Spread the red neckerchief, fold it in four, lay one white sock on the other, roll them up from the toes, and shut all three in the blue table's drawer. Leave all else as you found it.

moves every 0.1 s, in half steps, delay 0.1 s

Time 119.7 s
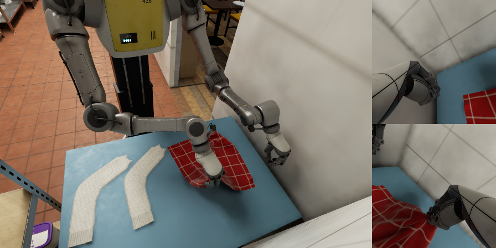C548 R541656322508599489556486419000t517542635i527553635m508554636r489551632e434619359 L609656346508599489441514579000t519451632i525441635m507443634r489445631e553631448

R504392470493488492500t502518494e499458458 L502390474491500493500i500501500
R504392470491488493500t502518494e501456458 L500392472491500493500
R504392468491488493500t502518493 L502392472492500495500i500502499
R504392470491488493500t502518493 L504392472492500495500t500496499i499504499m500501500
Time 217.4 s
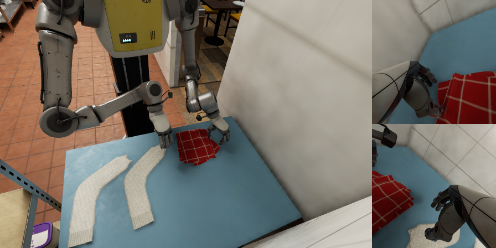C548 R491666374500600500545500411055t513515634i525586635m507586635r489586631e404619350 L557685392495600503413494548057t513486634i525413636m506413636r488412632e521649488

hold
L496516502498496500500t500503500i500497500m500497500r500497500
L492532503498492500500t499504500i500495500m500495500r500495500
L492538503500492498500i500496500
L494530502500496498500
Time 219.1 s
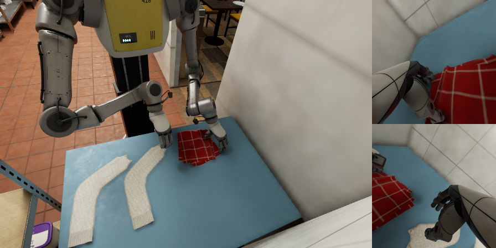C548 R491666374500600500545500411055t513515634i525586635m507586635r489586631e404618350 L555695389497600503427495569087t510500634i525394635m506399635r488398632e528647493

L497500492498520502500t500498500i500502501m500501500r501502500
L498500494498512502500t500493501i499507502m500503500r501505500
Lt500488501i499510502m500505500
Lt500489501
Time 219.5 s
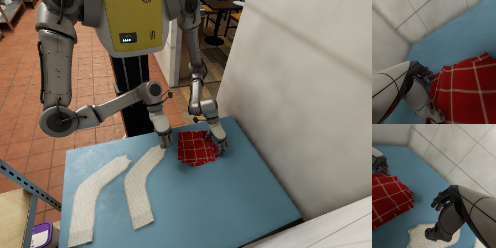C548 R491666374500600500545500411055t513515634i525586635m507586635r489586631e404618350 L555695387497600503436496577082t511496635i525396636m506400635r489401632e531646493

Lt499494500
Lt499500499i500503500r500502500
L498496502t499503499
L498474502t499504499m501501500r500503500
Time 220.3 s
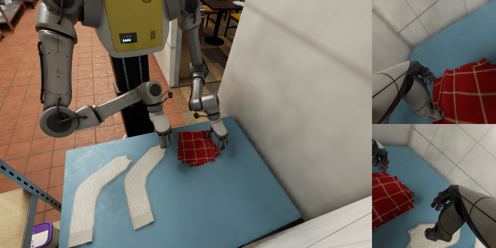C548 R491666374500600500545500411055t513515634i525586635m507586635r489586631e404618350 L554684389497600503439496579077t511495634i525401636m506402635r489403632e534645496

L487474517500510500500
Lt500501500
L498500500
R500500500t500502500i500499500m500499500r500499500 L498498498500500500500t500497501m500501500
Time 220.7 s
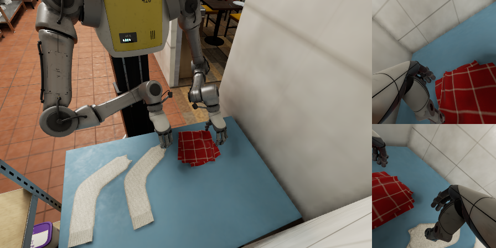C548 R491666374500600500545500411055t513515634i525586635m507586635r489586631e404618350 L552679391498600502444497583086t510500633i525398636m507398635r489397632e535644498

R516502493496496496500r500498500 L499496488494506496500t501493501i500504500m500505500r500503500
R537508483489490493500t500507500i500496500m500498500 L502494476488514495500t502490500i500507500m500508500r500507500
R554512476487486491500t500501500i500498500 L506494466485518493500t502490500i500510500m500510500r500510500
R562514472485484491500e531486490 L507494459483520493500t502491500i500510500m500511500r500511500
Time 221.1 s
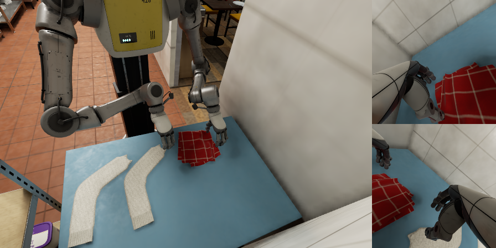C548 R498668371504600495550494414048t514520634i525584635m507584635r489585631e407618350 L552679387501600496451504587069t512491634i525405636m507406635r489404632e537643497

R564514469485484489500e533484490 L505494456481520491500t501492500i500511500m500511500r500510500
R564514469485484487500e532486492 L505494456479522491500t500497500i500504500m500505500r500504500
R562514470485484487500e530490496 L505494458479522491500t500498500i500504500m500503500r500505500
R562514470485484487500e532490498 L505494460479522493500t500501500
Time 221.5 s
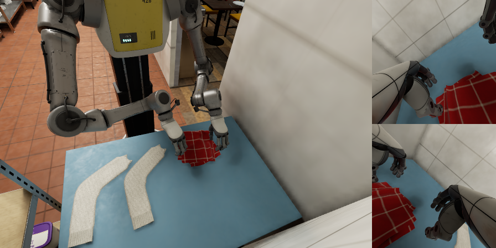C548 R512671364512598485559481421050t513518634i525584635m507584635r489584631e414615348 L554678377505598483465518592054t513484634i525414636m507415635r489412632e542642496

R560518472485484489500e530494502 L503496458479520493500t500495500i500505500m500502500
R560522472483484487500e530498506 L503500458479520493500t500499500i500502500m500501500
R558528474483488485500e531506514 L501512458479520493500t500497500i500502500m500501500
R552538476485492483500e530516522 L497522460477520494500t500501500i500499500
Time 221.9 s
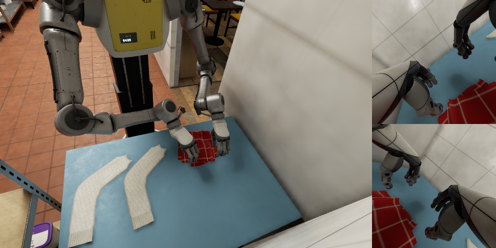C548 R525676357521595476564468430050t513518634i525584635m507584635r489584631e421614350 L555679367506595469480532593049t513482634i525417636m506416635r489415632e545641494

R545540483487494485500e528520526 L496526464478516496500
R537536487487494487500e524520524 L494524472482512497500
R522522492491496491500e515512517 L495514484488508499500
L496506494t500499500
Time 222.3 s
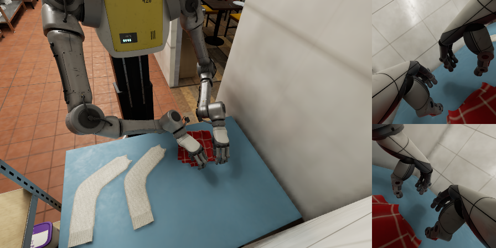C548 R534683354530590469564457436050t513518634i525584635m507584635r489584631e426618354 L555683360505590457490543590050t513483634i525416636m506417635r489415632e543642491

hold
hold
R496510502 L496510500
R496524502 L494522500
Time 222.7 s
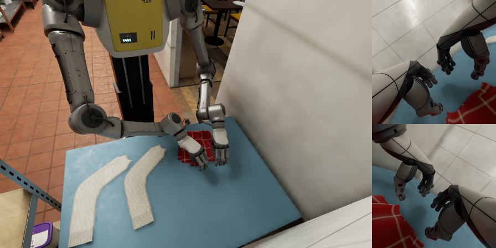C548 R534684354531590469563456436050t513518634i525584635m507584635r489584631e426618355 L554683360505590456490544589049t513482634i525416636m506417635r489415632e543642491

R494530504 L494530500
R494528504 L494528500
R494526504 L492526501
R494522502e507506510 L494520502
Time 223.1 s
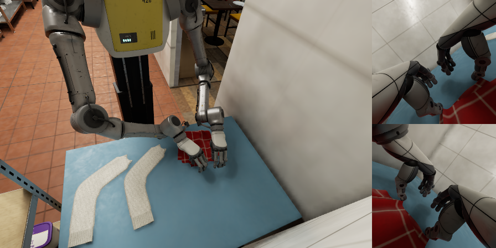C548 R533690354531590469563456436050t513518634i525584635m507584635r489584631e426622358 L554690360505590457490544589049t513482634i525416636m506417635r489415632e539644490

R496514502e506502504 L496512502
R498504502
Lt500502500
hold
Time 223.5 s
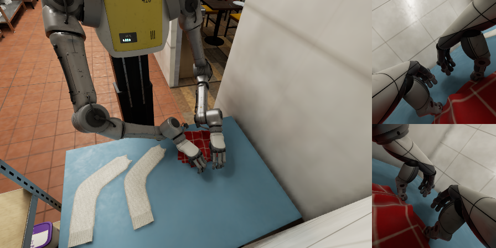C548 R533692355531590469564456436048t514520634i525584635m507584635r489584631e426622358 L553692360505590457490544589047t514480634i525416636m506417635r489415632e538644490

R498502500t499497501
R494502500500502498500t499496501 L504500502500498500500t499503500
R490502501 L512500505500496500500
R486502501500502500500t499495500 L517502509498494500500t499504501
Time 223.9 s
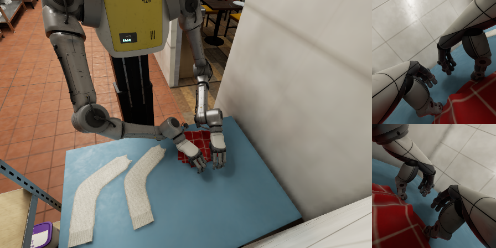C548 R532692355531590469563456436047t514521634i525584635m507584635r489584631e426622358 L555692361505590457488543589048t514480634i525416636m506417635r489415632e538644490

R484502501500504500500t499494500 L517500509
R482502501t499493500 L517500509500496500500t499505501
R484502501498502500500t499492500 L517500509500494500500t499506500
R484502501498502500500 L517502509500494500500t499506500
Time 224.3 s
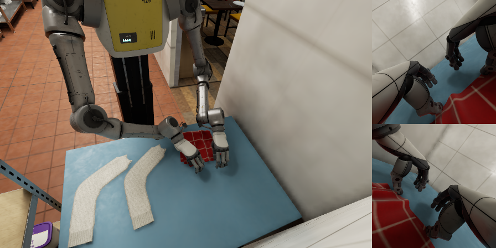C548 R529692355530590468562456435047t514520634i525584635m507584635r489584631e424623358 L559692362507590457485544589048t513481634i525416636m506417635r489415632e538644491

R486502501t499492501 L515502507500496498500
R490502501500502500500t499492501 L510502505t499506500
R494502500t499491501 L502502504500498500500
hold
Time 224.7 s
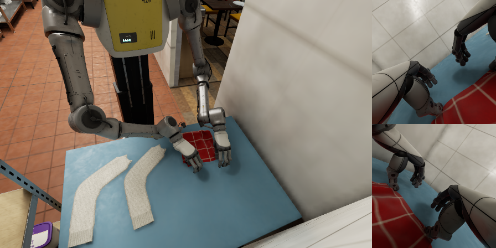C548 R528692355530590468561456434048t514520634i525584635m507584635r489584631e423623358 L560692363508590457483544588049t513482634i525416636m506417635r489415632e537644491

Rt498490500
hold
Lt499506501
Le482506495
Rt498490501 Le459514491
Lt499506500e445518486
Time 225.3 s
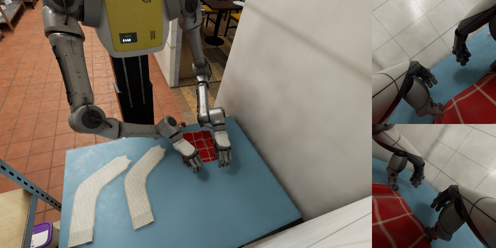C548 R528692355530590468561456434049t513519634i525584635m507584635r489584631e423623358 L561692363508590457483544588049t513481634i525416636m506417635r489415632e533646491

Le439520482
Le434518477
Le430516473
Rt498489500 Lt499506500e427514465
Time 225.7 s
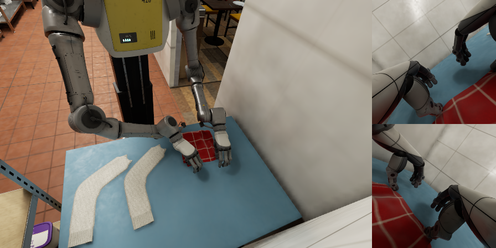C548 R528692355530590468561456434049t513519634i525584635m507584635r489584631e423623358 L560692363508590457483544588049t513482634i525416636m506417635r489415632e521649487

Le425512459
Le444508468
hold
hold
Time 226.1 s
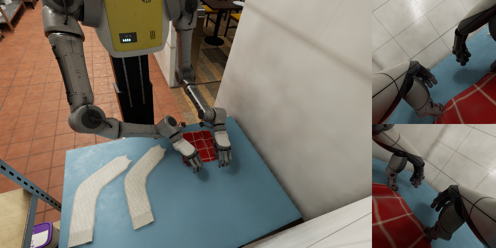C548 R528692355530590468561456434049t513519634i525584635m507584635r489584631e423623358 L560692363508590457483544588049t513482634i525416636m506417635r489415632e510651482

R496498500500500502500t498488500 L500498502t499507501m500499500
R496472500504500504500t498486499i500502500m500502500r500502500e499482482 L500470502506500502500t498509501i500498500m500497500r500498500e512498499
R494442500509500507500e496468466 L498440506512500501500e533496508
R480424505515506513500t500499499m500502500r500502500e489466463 L492424531520500503500t500502500i500498500e556492530
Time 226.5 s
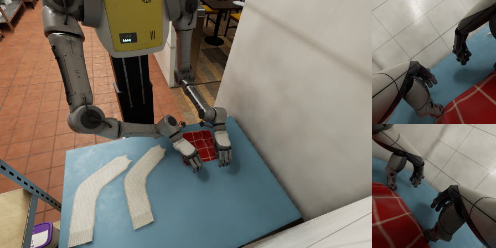C548 R528688355528591470561459433061t512508634i525585635m507585635r489585631e422620355 L561688363507591460483541590057t512489635i525415636m507415635r489414632e513650483

R461430513521514517500t501507500e482472469 L486430561526500504500t501496499e561490548
R445438522525518520500t501509501e478478475 L484440585530500506500t501495499
R438448526525520520500t501507501e479484481 L481448598533502508500t501496500
R438454524525520520500 L481454598533502508500
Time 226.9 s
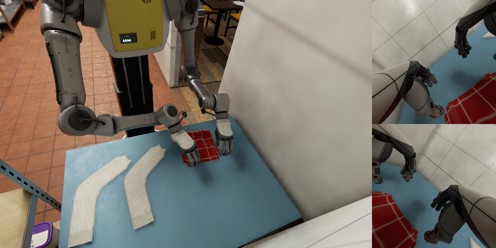C548 R519675358515597483558477422057t512513634i525586635m507586635r489587631e417615349 L558675377505597477482523595056t513486634i525414636m507414635r489413632e521648493

R441458518525520520500 L482458589530500506500t500499500
R451464515521516517500 L485464573526500506500
R461474513515512513500 L488474559522502504500
R477486510509506507500 L494484534
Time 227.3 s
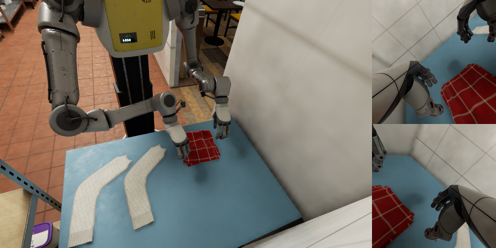C548 R508667363503600498550497413054t513516634i525586635m507586635r489587631e413614348 L555667395501600496481504598054t513485634i525414636m507414635r489413632e525647500

R490494505
L498498502502500502500
hold
hold
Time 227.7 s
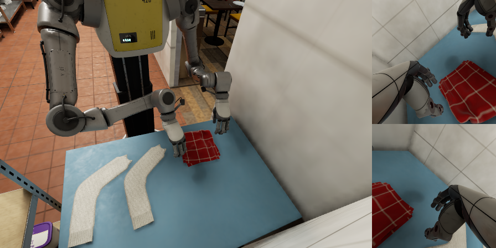C548 R506666363500600500548500412054t513516634i525586635m507586635r489587631e413614348 L555666398500600500482500598054t513485634i525414636m507414635r489413632e526646500

R477500482500502500500 L472502494500506500500
R455504459500504500500e453484481 L443502486500514500500
R431506437500506500500e428476475 L416504478500520498500
R421508425500506500500e416472478 L404504473500524500500
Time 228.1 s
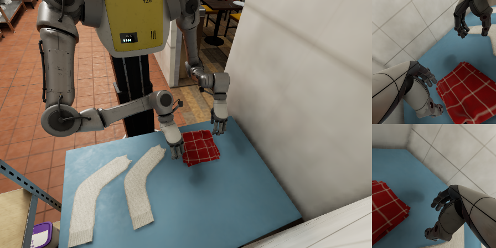C548 R499667356500600500546500411054t513516634i525586635m507586635r489587631e404612345 L545667395500600500490500599054t513485634i525414636m507414635r489413632e524647498

R416510420500506500500e408468480 L398506471500526500500
R416510420500508500500e409466484 L398506471500526500500
R416508420500508500500e411464490 L400506471500526500500
R423506425500506500500e419464494 L406506474500524502500
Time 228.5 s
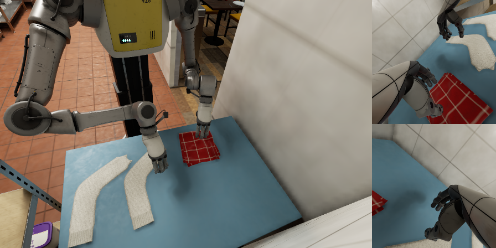C548 R484669341500600500542500409054t513516634i525586635m507586635r489587631e385605341 L527668389501600500506500600054t513485634i525414636m507414635r489413632e519649494

R449504453e450476497 L439502484498516502500
R481502483498502500500e484492499 L476502496
hold
hold
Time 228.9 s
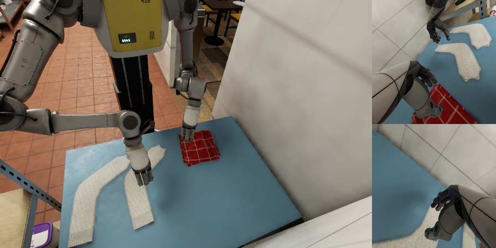C548 R475670332500600500540500408054t513516634i525586635m507586635r489587631e379602341 L516669386500600500515500599054t513485634i525414636m507414635r489413632e517649492

hold
hold
R500498502
L500498504
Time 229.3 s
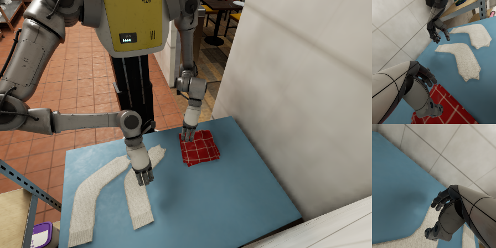C548 R475670333500600500540500408054t513516634i525586635m507586635r489587631e379602341 L516669386500600500515500599054t513485634i525414636m507414635r489413632e517649492

R502498504
hold
hold
hold
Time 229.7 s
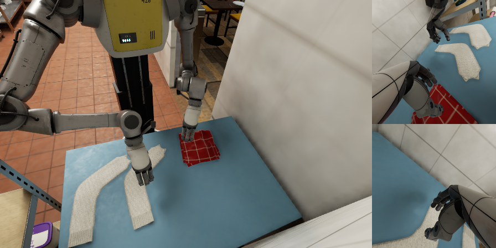C548 R475670333500600500540500408054t513516634i525586635m507586635r489587631e379602341 L517669386500600500515500599054t513485634i525414636m507414635r489413632e518649492

R500498502e495520514
Re487556541
Re483584567
R500498504500500500500e488594581
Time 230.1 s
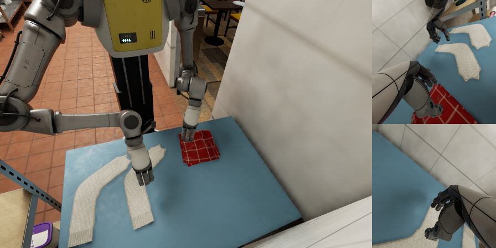C548 R476670333500600500540500408054t513516634i525586635m507586635r489587631e377612348 L517669386500600500515500599054t513485634i525414636m507414635r489413632e518649492

Re498594588
Re509592596
Re519588601
R500500502e529582604
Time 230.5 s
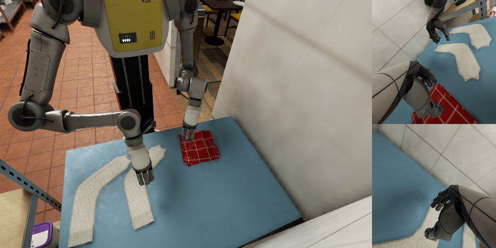C548 R476670333500600501540501409054t513516634i525586635m507586635r489587631e378630367 L517669386500600500515500599054t513485634i525414636m507414635r489413632e518649492

Re540576608
Re552568611
Re562558612
Re574548611
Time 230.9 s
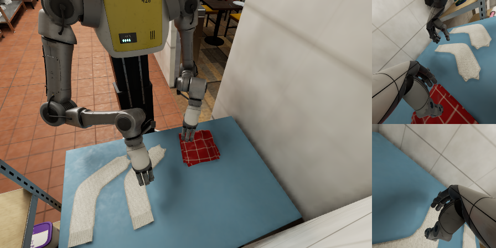C548 R475670333500600501540501408054t513516634i525586635m507586635r489587631e387644389 L517669386500600500515500599054t513485634i525414636m507414635r489413632e518649492

Re582538609
R500500502e563522576
Re530508534
hold
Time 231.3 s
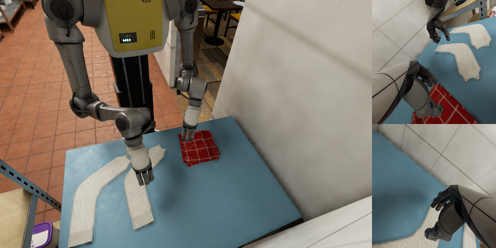C548 R475670333500600501540501408054t513516634i525586635m507586635r489587631e399649405 L517669387500600500515500599054t513485634i525414636m507414635r489413632e518649492

hold
hold
R466502470500502500500e459492463 L459502489500512500500e513500485
R434506438500506500500e434484444 L418504478500522500500e522500470
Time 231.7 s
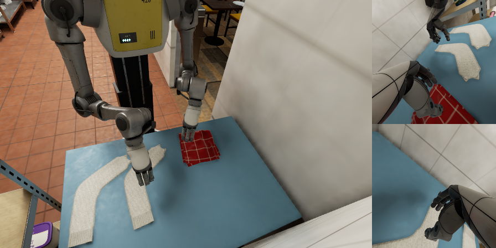C548 R474670331500600500540500408054t513516634i525586635m507586635r489587631e396648403 L514669386500600500518500598054t513485634i525414636m506414635r489413632e518649491

R414508416500508500500 L396506471500526500500
R414508416500508498500 L394506469500526500500e511500453
R416506420500506498500 L396506471500526500500e516498447
R418508421498506500500 L400504473500526500500e528494438
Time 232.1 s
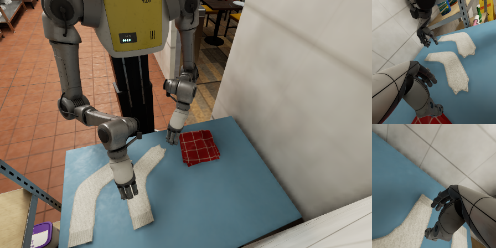C548 R458672316500600501535501406054t513516634i525586635m507586635r489587631e384645394 L496671380501600500533500594054t513485634i525414636m506414635r489413632e521649482

R418506421498506500500 L400504473498526502500e529492432
R418508421498508500500 L400506473498526502500e533488424
R416508422498508500500 L398506473500528502500e532482414
R418508419498508500500 L398506471500528502500e518480411
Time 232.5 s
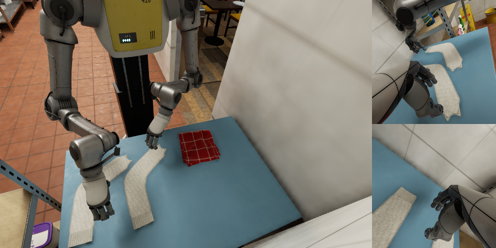C548 R442674299500600500531500405054t513516634i525586635m507586635r489587631e376641387 L475672374501600500550499587054t513485634i525414636m506414635r489413632e527647466

R420510421500506500500 L400512469500526504500e490484418
R431516427500506500500 L403518465498522504500
R454524443498504500500 L411528458498514502500
R477530461 L423538453
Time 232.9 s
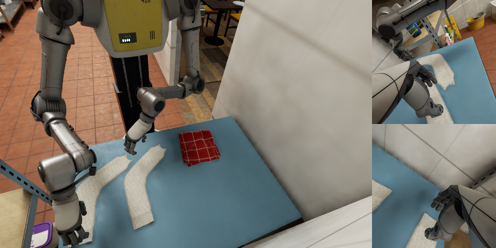C548 R426678282500600501527501404054t513516634i525586635m507586635r489587631e372636380 L455676367501600500564499577054t513485634i525414636m506414635r489413632e521645451

R494528476 L439540458
R499522484 L456532467498500502500
R502512494 L475516484
L492504497
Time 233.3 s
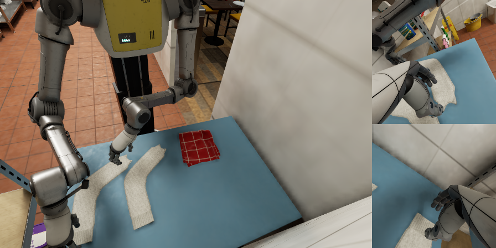C548 R424684277500600500527500404054t513516634i525586635m507586635r489587631e374635378 L443684358501600501565499576054t513485634i525414636m506414635r489413632e512643445

hold
hold
hold
hold
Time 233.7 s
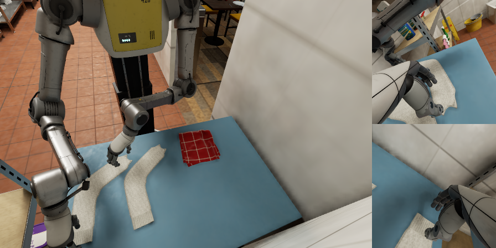C548 R424684277500600500527500404054t513516634i525586635m507586635r489587631e374635378 L442684358500600500565500576054t513485634i525414636m506414635r489413632e512644445

R500514504 L500516504
R501530508 L501532510
R501540512 L501542514
R499540512 L501540514
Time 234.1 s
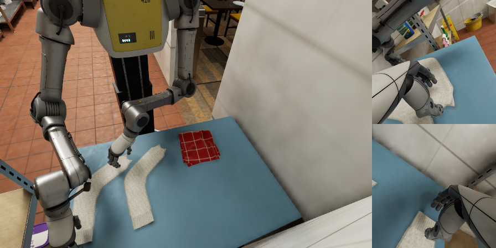C548 R424690278500600500527500404054t513516634i525586635m507586635r489587631e375637379 L442690360500600500565500576054t513485634i525414636m506414635r489413632e512644447

R499534512 L503536512
R499528510 L503528510
R500516506 L500516506
L500506504
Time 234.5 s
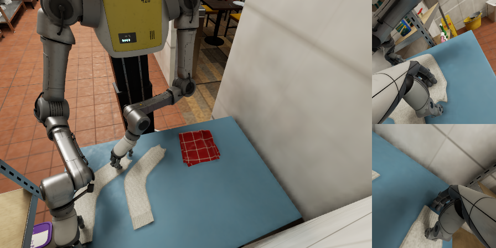C548 R424695279500600500527500404054t513516634i525586635m507586635r489587631e376638381 L442695361500600500565500576054t513485634i525414636m506414635r489413632e511645449

hold
hold
hold
R500504504t501503500i500497500m500496500r500496500 L500502502t501497500i500503500m500503500r500504500
R498504506t501504500i500495500m500495500r500495500 L500502500t501495500i500505500m500505500r500505500
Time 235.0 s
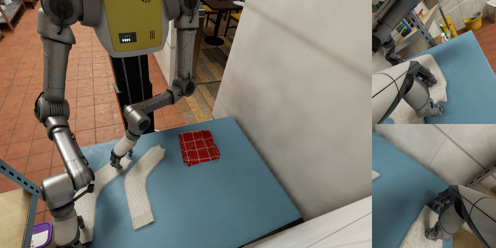C548 R424695279500600500527500404053t513516634i525585635m507585635r489586631e376638381 L442695361499600499565501576054t513484634i525414636m506414635r489414632e511645450

R499502508m500495500r500495500 L498504500r500505500
Rt501504500i500495500m500495500r500495500 L498504500t501496500i500505500m500505500r500506499
R500504506t501504500i500495500m500495500r500495500 L500502500t501496500i500505500m500505500r500506499
R500504506t501504500m500495500r500495500 L500502500i500505500r500506500
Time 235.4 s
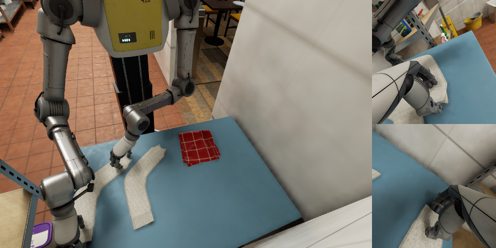C548 R424695280500600500527500404044t513519634i525579635m507578635r489579631e376638381 L442695360499600499565501576042t514479634i524419635m506421635r489422631e511645449

R501502508t501505500i500495500m500495500r500495500 Lt501496500i500505500m500504500r499504500
Rt501505500i500496500m500495500r500495500 L500504500t501496500i500505500m500504500r499504500
R500504506t501505500i500495500m500495500r500495500 L500504500i500505500m500504500r500505500
R500504506t501505500i500495500m500495500r500495500 Lt501496500i500505500m500504500r500505500
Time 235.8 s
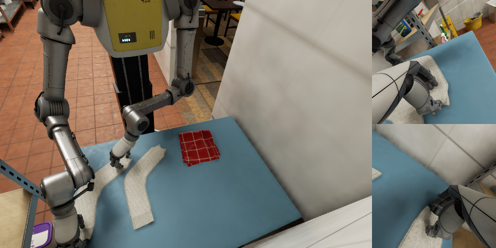C548 R424695281500600500527500404033t514523634i525572635m506571635r489572631e375638382 L441695360499600499565501576032t515474634i524425635m506426635r489428631e510645448

R500504506t501505500i500495500m500495500r500495500 L502504500t501496500i500505500m500504500r500505500
R500504506t501505500i500495500m500495500r500495500 L500504500i500505500m500504500r500505500
R500504506t501505500i500495500m500495500r500495500 L500504500t501496500i500505500m500504500r500505500
R500504506t501506500i500495500m500495500r500495500 L500504500t501496500i500505500m500504500r500505500
